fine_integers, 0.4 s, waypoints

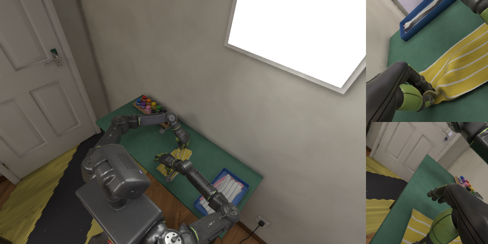R 359 150 32, 0 31 -95, 0 95 31, 96, tips 15 -9 123, 21 106 124, 4 106 126, -13 107 122, -28 104 102. L 549 163 27, 0 -1 -100, -7 100 -1, 0, tips 15 -38 126, 23 -52 126, 4 -54 127, -13 -47 122, -28 -49 109. Base. Camera -64 -327 1076, 54 43 -72, 66 -75 5
35871,14971,3161,5,-30987,-4951,9600,1544,-923,12263,2113,10613,12406,412,10615,12564,-1270,10681,12152,-2792,10419,10231,54853,16266,2744,-1116,31356,-99,0,1534,-3830,12570,2261,-5221,12625,395,-5375,12675,-1268,-4713,12190,-2796,-4922,10936,0,0,0

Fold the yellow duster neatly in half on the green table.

35898,14988,3078,-14,-30963,-5036,9600,1713,-832,12281,2106,10614,12425,417,10634,12561,-1266,10700,12146,-2780,10422,10238,55469,16007,2783,-616,31359,-36,0,1715,-6375,11580,1935,-3821,12018,457,-4627,12319,-1267,-4753,12152,-2769,-4946,10935,1,19,1
